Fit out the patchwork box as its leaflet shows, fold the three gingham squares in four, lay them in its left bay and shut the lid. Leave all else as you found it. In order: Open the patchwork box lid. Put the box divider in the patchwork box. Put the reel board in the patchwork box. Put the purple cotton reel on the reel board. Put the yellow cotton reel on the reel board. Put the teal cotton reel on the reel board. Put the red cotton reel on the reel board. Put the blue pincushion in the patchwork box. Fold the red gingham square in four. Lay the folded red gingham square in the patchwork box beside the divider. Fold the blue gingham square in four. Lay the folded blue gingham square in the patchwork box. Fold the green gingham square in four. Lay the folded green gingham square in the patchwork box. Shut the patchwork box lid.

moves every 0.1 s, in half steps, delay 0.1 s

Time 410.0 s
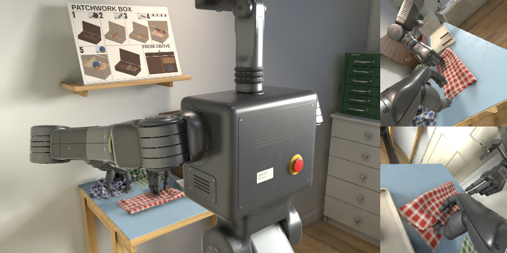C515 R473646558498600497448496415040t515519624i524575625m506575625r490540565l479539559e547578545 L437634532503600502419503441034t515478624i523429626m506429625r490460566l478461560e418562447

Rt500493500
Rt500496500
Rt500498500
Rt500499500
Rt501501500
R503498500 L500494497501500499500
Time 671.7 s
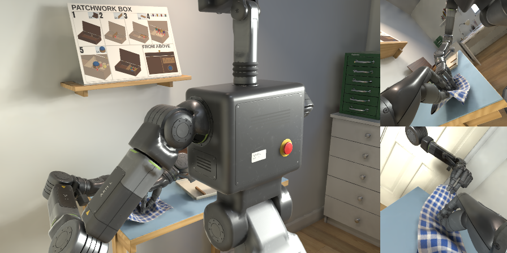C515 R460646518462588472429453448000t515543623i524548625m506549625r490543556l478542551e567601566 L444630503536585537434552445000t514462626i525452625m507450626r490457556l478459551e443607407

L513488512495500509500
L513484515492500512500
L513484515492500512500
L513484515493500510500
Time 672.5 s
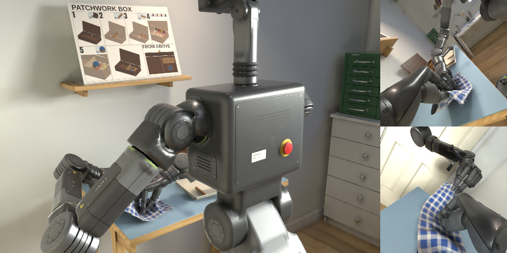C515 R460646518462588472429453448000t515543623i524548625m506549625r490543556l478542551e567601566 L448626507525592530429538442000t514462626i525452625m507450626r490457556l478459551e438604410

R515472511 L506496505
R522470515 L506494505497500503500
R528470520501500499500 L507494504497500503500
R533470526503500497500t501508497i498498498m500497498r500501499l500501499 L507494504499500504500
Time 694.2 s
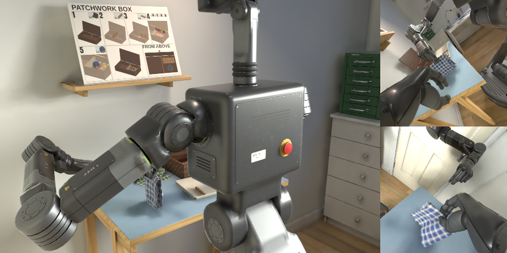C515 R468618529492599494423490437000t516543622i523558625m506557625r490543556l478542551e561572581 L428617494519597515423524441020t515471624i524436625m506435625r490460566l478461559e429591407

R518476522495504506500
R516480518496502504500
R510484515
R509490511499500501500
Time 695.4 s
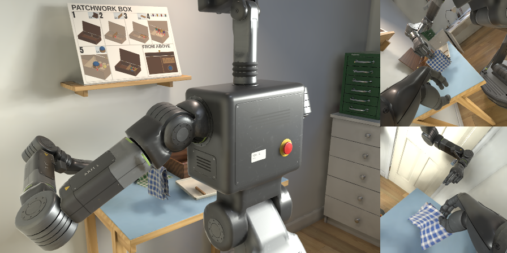C515 R473611535487598489423482439000t516543622i523558625m506557625r490543556l478542551e569571583 L428617494519597515423524441020t515471624i524436625m506435625r490460566l478461559e429591407

R503498503
hold
hold
R503500500
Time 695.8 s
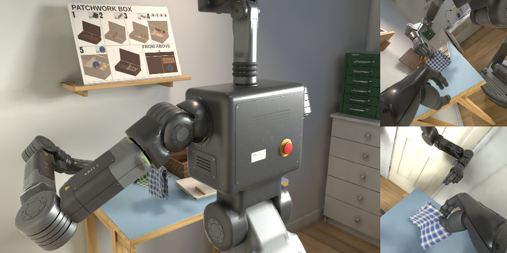C515 R473611536487598489423483439000t516543622i523558625m506557625r490543556l478542551e570571583 L428617494519597515423524441020t515471624i524436625m506435625r490460566l478461559e429591407

hold
hold
hold
hold
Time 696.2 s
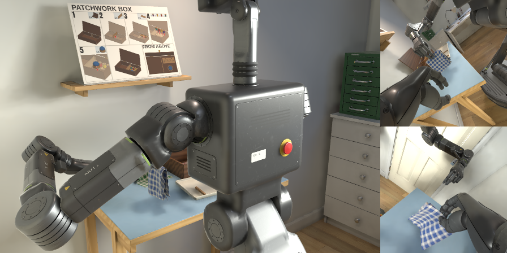C515 R473611536487598489423483439000t516543622i523558625m506557625r490543556l478542551e570571583 L428617494519597515423524441020t515471624i524436625m506435625r490460566l478461559e429591407

hold
hold
hold
R501496501
R502496504
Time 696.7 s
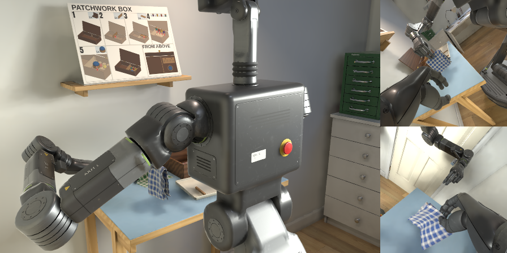C515 R473611536487598489423483439000t516543622i523558625m506557625r490543556l478542551e570571583 L428617494519597515423524441020t515471624i524436625m506435625r490460566l478461559e429591407

R502494510500502503500
R502492516
R501490523499500504500
R501490528500500506500
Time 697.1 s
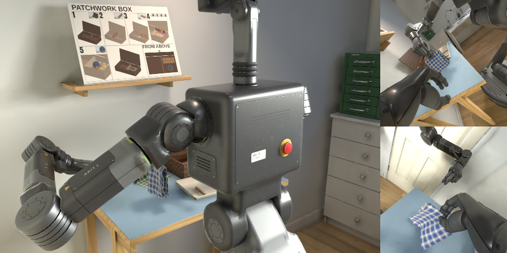C515 R472610537485598489422482440000t516543622i523558625m506557625r490543556l478542551e571571583 L428617494519597515423524441020t515471624i524436625m506435625r490460566l478461559e429591407

R502488532500502506500
R501484537499502507500
R501484545499502507500
R502484551497502509500
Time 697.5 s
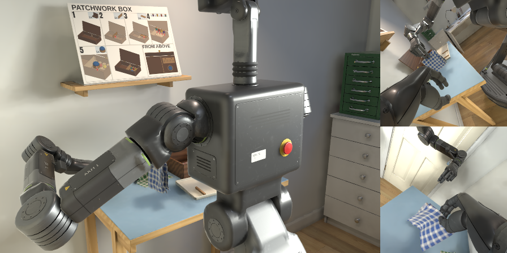C515 R472608544481598489423478440000t516543622i523558625m506557625r490543556l478542551e573571583 L428617494519597515423524441020t515471624i524436625m506435625r490460566l478461559e429591407

R502486551497500509500
R502486554499500510500
R503488555500502508500
R505492554499502507500e513500501
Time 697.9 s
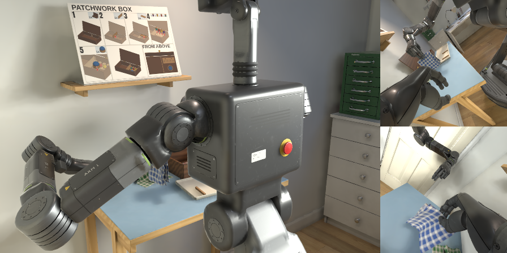C515 R472605555475596487424472441000t516543622i523558625m506557625r490543556l478542551e577572583 L428617494519597515423524441020t515471624i524436625m506435625r490460566l478461559e429591407

R503494555499502507500
R503496558499500507500
R502496559500500506500
R501498561500500506500
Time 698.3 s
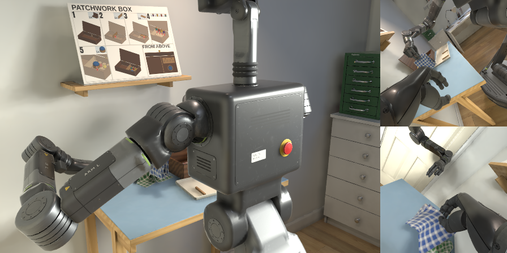C515 R472604567470594487425468442000t516543622i523558625m506557625r490543556l478542551e579573583 L428617494519597515423524441020t515471624i524436625m506435625r490460566l478461559e429591407

R499496562500500506500
R501498561500500506500
R501496561503500506500
R505498559502500504500
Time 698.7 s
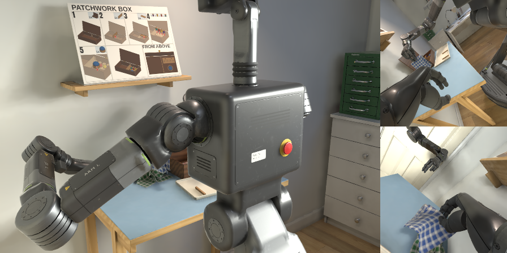C515 R471603578467593487426465442000t516543622i523558625m506557625r490543556l478542551e577574583 L428617494519597515423524441020t515471624i524436625m506435625r490460566l478461559e429591407

R509496555500500506500e489494500
R513498551500500506500e493494502
R518498545502500504500e499496501
R524498542502500504500e504498501
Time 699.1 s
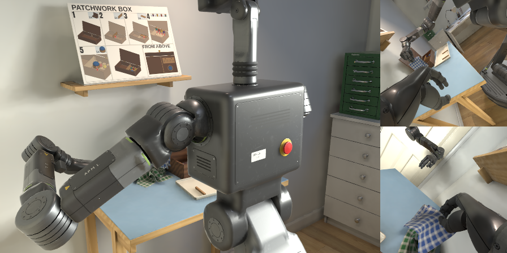C515 R472603592463592487428462442000t516543622i523558625m506557625r490543556l478542551e574574583 L428617494519597515423524441020t515471624i524436625m506435625r490460566l478461559e429590407

R530496539503500500500
R535498536503500494500
R538498536504502493500
R541498538504502493500
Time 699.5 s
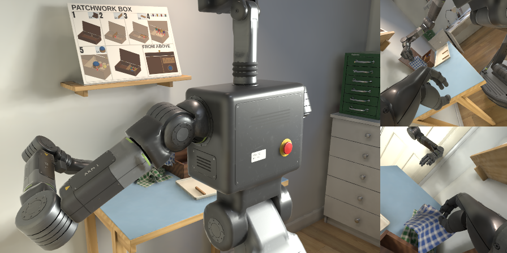C515 R477603601463592488428464441000t516543622i523558625m506557625r490543556l478542551e575572583 L428617494519597515423524441020t515471624i524436625m506435625r490460566l478461559e429591407

R544496538503500491500
R544496538503500491500
R545498537503502491500
R546498535504502493500
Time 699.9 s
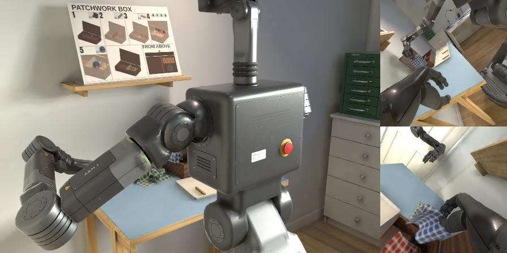C515 R485603608468594490426468441000t516543622i523558625m506557625r490543556l478542551e577570584 L428617494519597515423524441020t515471624i524436625m506435625r490460566l478461559e429591407

R549498535504500493500e514480505
R548496531504500490500
R545498531505502489500
R543498530505502489500
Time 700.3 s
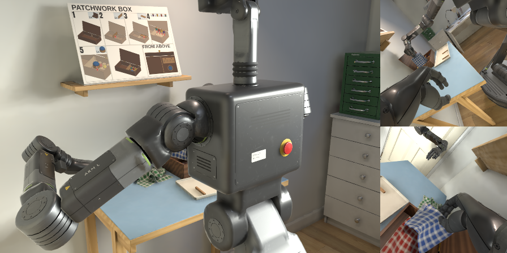C515 R496603617474596493423475441000t516543622i523558625m506557625r490543556l478542551e580566585 L428617494519597515423524441020t515471624i524436625m506435625r490460566l478461559e429591407

R543498530505500489500
R542498528505500489500
R539500526505500489500
R536500523504502490500
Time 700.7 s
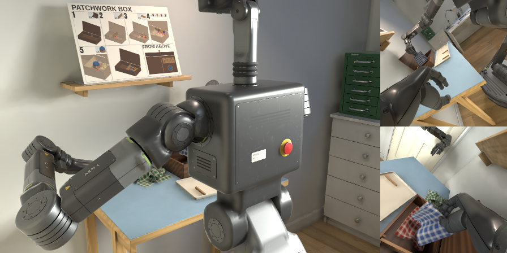C515 R505603623482598497421484441000t516543622i523558625m506557625r490543556l478542551e581564585 L428617494519597515423524441020t515471624i524436625m506435625r490460566l478461559e429591407

R530498520504502493500
R526498516503500494500
R519498512503500494500
R516498509504500496500
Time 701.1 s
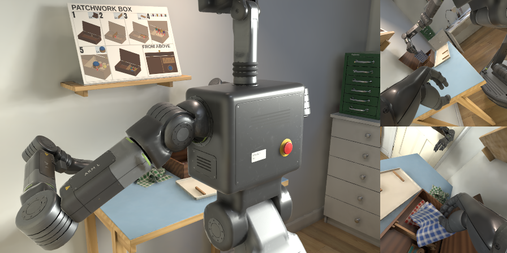C515 R512604628488599500420490441000t516543622i523558625m506557625r490543556l478542551e581562586 L428617494519597515423524441020t515471624i524436625m506435625r490460566l478461559e429591407

R511498505503500497500
R509498503
hold
hold
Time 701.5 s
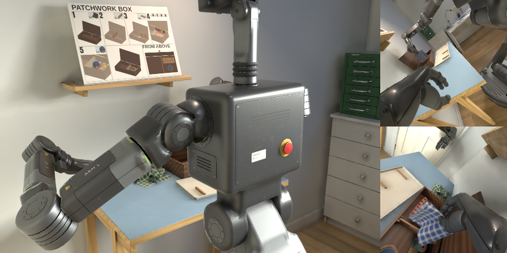C515 R514604630490600501420493441000t516543622i523558625m506557625r490543556l478542551e581561586 L428617494519597515423524441020t515471624i524436625m506435625r490460566l478461559e429591407

hold
hold
R501500499
R501504499
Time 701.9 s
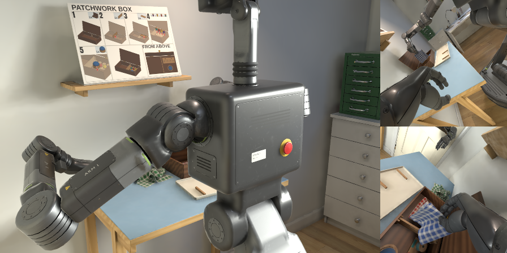C515 R514604630490600501420493441000t516543622i523558625m506557625r490543556l478542551e581561586 L428617494519597515423524441020t515471624i524436625m506435625r490460566l478461559e429591407

R501508499
R500510497499500501500
R496516496
R494520495
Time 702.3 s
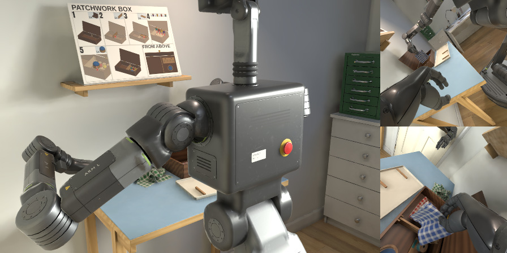C515 R514606630490599501420492441000t516543622i523558625m506557625r490543556l478542551e581562586 L428617494519597515423524441020t515471624i524436625m506435625r490460566l478461559e429591407

R493522493500500503500
R494520492499500504500
R497512494
hold
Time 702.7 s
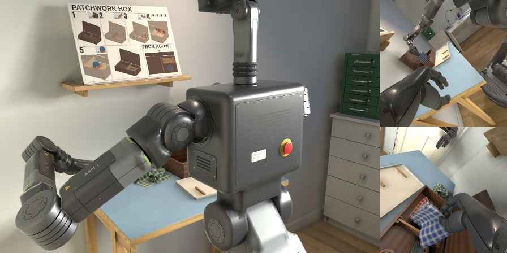C515 R512611629488599500420491441000t516543622i523558625m506557625r490543556l478542551e581565585 L428617494519597515423524441020t515471624i524436625m506435625r490460566l478461559e429591407

hold
hold
hold
hold
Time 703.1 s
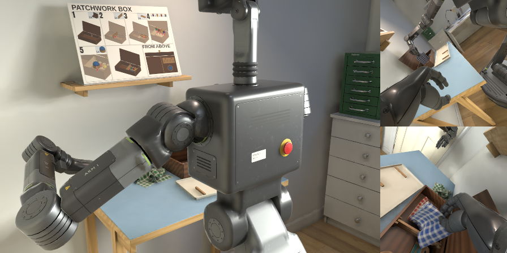C515 R512611628488599500420490441000t516543622i523558625m506557625r490543556l478542551e581565585 L428617494519597515423524441020t515471624i524436625m506435625r490460566l478461559e429591407

R496506493499500504500
R487514488496500507500e500510497
R484520485496500507500e499510499
R483518486499500507500
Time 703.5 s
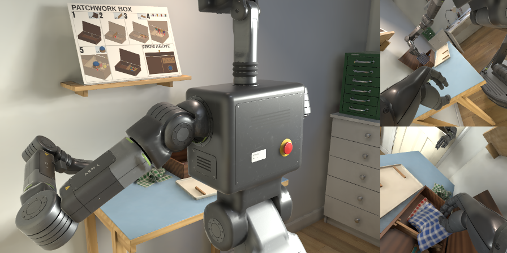C515 R510613627485599499420487441000t516543622i523558625m506557625r490543556l478542551e581566585 L428617494519597515423524441020t515471624i524436625m506435625r490460566l478461559e429591407

R484520485499498507500
R484518485496498507500
R484520485496500507500
R484520488497500509500
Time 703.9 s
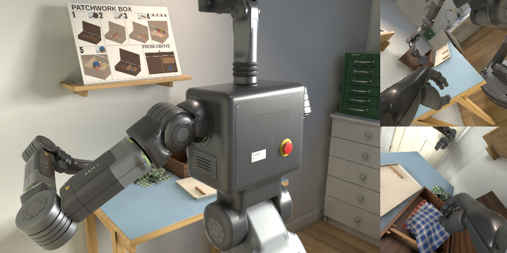C515 R506617624481598496421483441000t516543622i523558625m506557625r490543556l478542551e580569584 L428617494519597515423524441020t515471624i524436625m506435625r490460566l478461559e429591407

R487522488499500507500
R487520488499500507500
R487522488499498507500
R487522488499498507500
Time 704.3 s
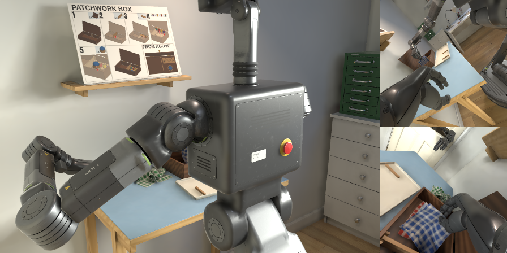C515 R503622622476597495422478441000t516543622i523558625m506557625r490543556l478542551e579573583 L428617494519597515423524441020t515471624i524436625m506435625r490460566l478461559e429591407

R487522488497500506500
R485522486497500506500
R485520486497500509500
R487522488497500509500
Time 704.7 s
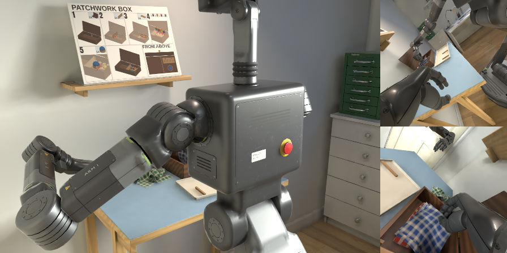C515 R499627619472596493424473441000t516543622i523558625m506557625r490543556l478542551e577577582 L428617494519597515423524441020t515471624i524436625m506435625r490460566l478461559e429591407

R487522491499498507500
R485520489499498507500
R485518489499500507500
R490516490500500506500
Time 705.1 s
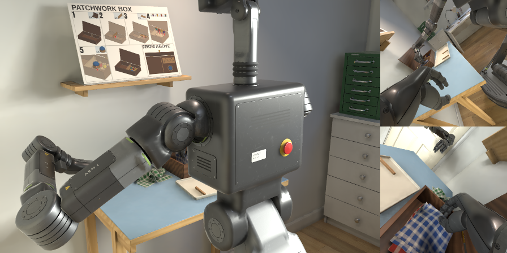C515 R495632617466594491426468441000t516543622i523558625m506557625r490543556l478542551e575580580 L428617494519597515423524441020t515471624i524436625m506435625r490460566l478461559e429591407

R491514492500500506500
R494510495
R496506496499500501500
R499502499
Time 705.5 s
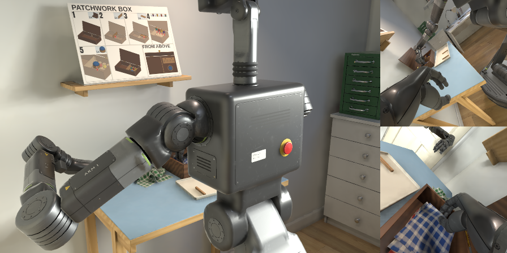C515 R493635615463592491427465441000t516543622i523558625m506557625r490543556l478542551e573583579 L428617494519597515423524441020t515471624i524436625m506435625r490460566l478461559e429591407

hold
hold
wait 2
R500498497500500503500
R497500497
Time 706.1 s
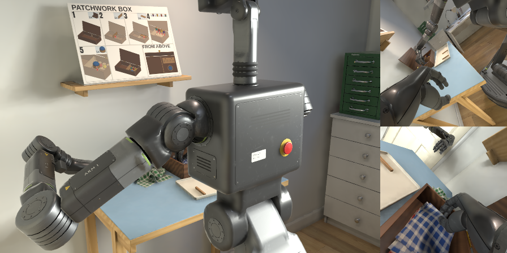C515 R493636615463592491427465441000t516543622i523558625m506557625r490543556l478542551e572583579 L428617494519597515423524441020t515471624i524436625m506435625r490460566l478461559e429591407

R496502496
R494504495
R494506495499500501500
R496506496
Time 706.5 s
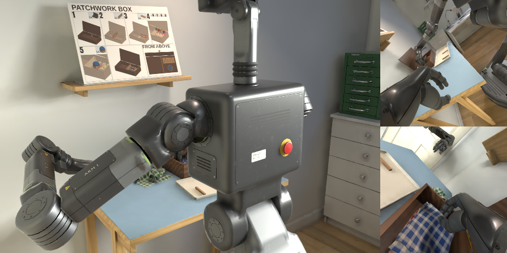C515 R491637614462592491428464441000t516543622i523558625m506557625r490543556l478542551e572584578 L428617494519597515423524441020t515471624i524436625m506435625r490460566l478461559e429591407

R498506496
R498508496
R498508496
R498508496
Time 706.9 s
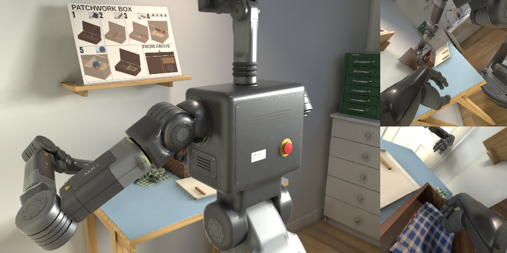C515 R490638614461592490428463441000t516543622i523558625m506557625r490543556l478542551e570584578 L428617494519597515423524441020t515471624i524436625m506435625r490460566l478461559e429591407

R501508499
hold
R501500499
hold
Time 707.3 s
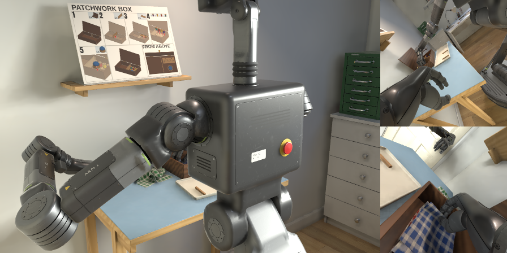C515 R490640613461592490428463441000t516543622i523558625m506557625r490543556l478542551e569585577 L428617494519597515423524441020t515471624i524436625m506435625r490460566l478461559e429591407

hold
R503498500
hold
R504496501t500505498i499495498m500496497r500499502l500499501
R506494503t499496501i500500499m500501500r500499504l500499503
R507494504t499487502i501506500m500507500r500496507l501497506
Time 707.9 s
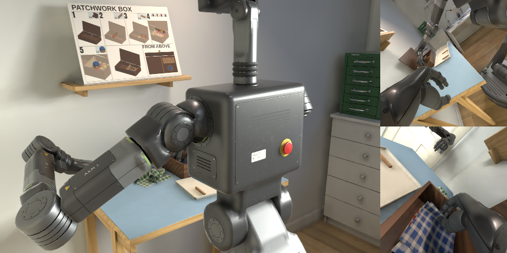C515 R490640613461592490428463441000t516543622i523558625m506557625r490543556l478542551e569585577 L428617494519597515423524441020t515471624i524436625m506435625r490460566l478461559e429591407

R507494504t499489503i501504501m500505501r500498508l501498507
Rt499488502i500507501m500507501
R504496501t500494500
Rt500497500l500500501
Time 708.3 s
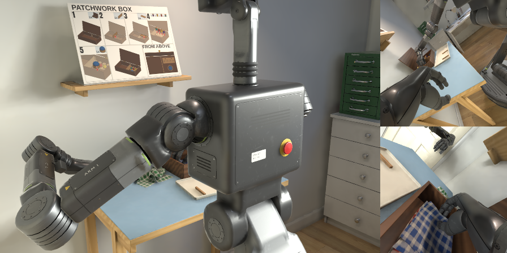C515 R491639614461592490428463441019t515530625i524564625m506564626r490540565l479539559e569585578 L428617494519597515423524441020t515471624i524436625m506435625r490460566l478461559e429591407

Ri500501500r500500501
hold
hold
R503494500
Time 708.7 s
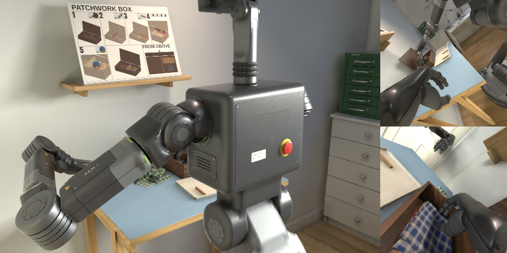C515 R491639614461592490428463441023t515528625i523565625m506565626r490540566l478539559e569585578 L428617494519597515423524441020t515471624i524436625m506435625r490460566l478461559e429591407

R504488498
R504478498
R504470498e519488509
R506466497e520486511
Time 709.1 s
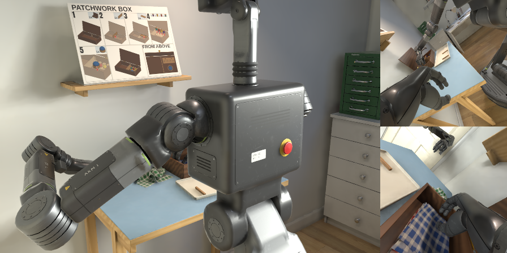C515 R491636614461592490428463441023t515528625i523565625m506565626r490540566l478539559e571584578 L428617494519597515423524441020t515471624i524436625m506435625r490460566l478461559e429591407

R507466496e522490509
R504466493500500497500e520488508
R505466491500500494500
R505466489501500493500
